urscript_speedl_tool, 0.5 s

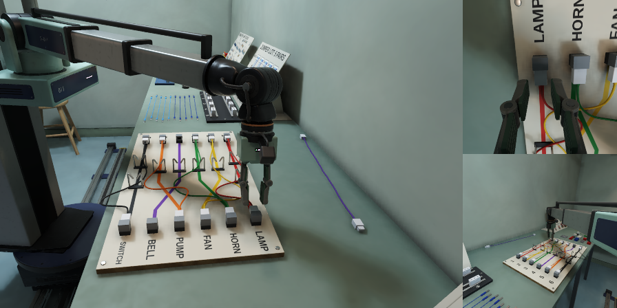R 62 356 525, 2 99 -16, -99 0 -15, 28. Camera 415, 2 44 90, 100 -4 0

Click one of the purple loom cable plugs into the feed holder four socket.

speedl(in_tool([-0.205, -0.139, -0.059, 0.01, -0.08, 0.07]), a=5)
rq_move(181)
